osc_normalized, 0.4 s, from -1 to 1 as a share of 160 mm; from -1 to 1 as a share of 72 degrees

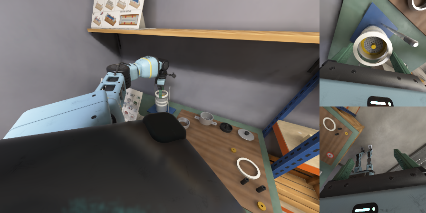R 431 -259 483, 0 -1 -100, 0 -100 1, 110. L 402 701 184, 0 0 -100, -58 -82 0, 99. Base. Head 64 38. Camera 83 78 600, 34 71 -62, 90 -44 0

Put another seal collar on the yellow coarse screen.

[0.000, 0.000, 0.000, 0.000, 0.000, 0.000, -1.00, 0.004, -0.005, -0.014, 0.000, 0.000, 0.000, -0.66, 0.000, 0.000, 0.000, 0.000, 0.000]
